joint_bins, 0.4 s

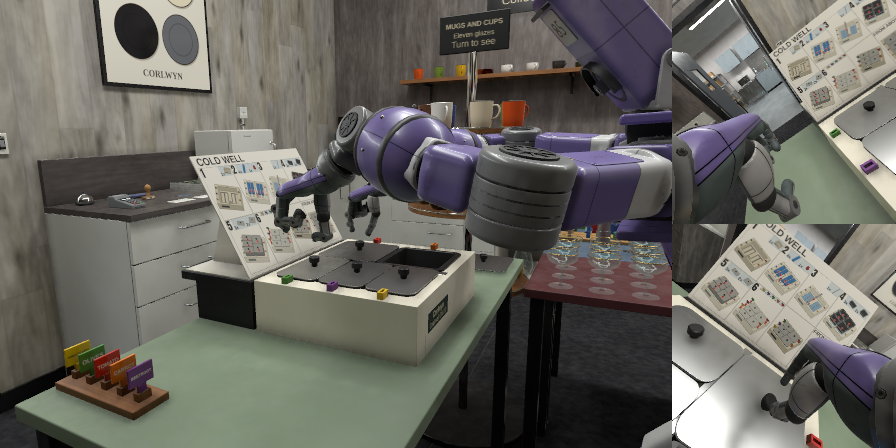R joints 124 21 -97 75 58 -56 57, 698 -34 177, 15 1 -99, 98 15 15, 18, tips 15 23 125, 15 67 126, 7 45 63, -10 43 56. L joints 116 73 -75 105 63 -65 41, 581 356 242, 17 2 -99, -98 -9 -17, 29, tips 16 -16 107, 16 -78 107, 6 -43 74, -10 -40 66. Torso joints 392. Base. Camera 69 989 426, 56 -81 -19, -83 -56 -2

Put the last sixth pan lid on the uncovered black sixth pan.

129 163 123 164 123 131 133 86 128 124 128 129 134 128 127 127 134 128 126 133 128 128 128 128 128 128 128 77 128 128 128 128 128 128 128 128 128 128 128 128 129 128 128 128
